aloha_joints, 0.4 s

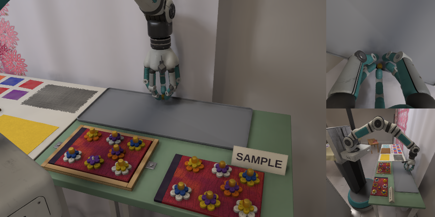R joints -17 58 71 -2 54 -60, 677 178 34, -6 -5 -100, 20 98 -6, 29, tips 0 -20 147, 18 -6 147, 12 17 147, -19 18 147, -19 -6 146. Torso joints 696. Base. Camera 64 -367 491, 63 56 -53, 65 -76 -3
[-0.293, 1.021, 1.240, -0.042, 0.949, -1.049, 0.18, 0.000, -0.020, 0.147, 0.018, -0.006, 0.147, 0.012, 0.017, 0.147, -0.019, 0.018, 0.147, -0.019, -0.006, 0.146, 0.696, 0.000, 0.000, 0.000]

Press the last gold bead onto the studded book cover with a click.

[-0.289, 0.975, 1.290, -0.009, 0.905, -1.068, 0.18, 0.000, -0.020, 0.146, 0.018, -0.006, 0.147, 0.012, 0.017, 0.147, -0.017, 0.018, 0.148, -0.019, -0.006, 0.146, 0.696, 0.000, 0.000, 0.000]
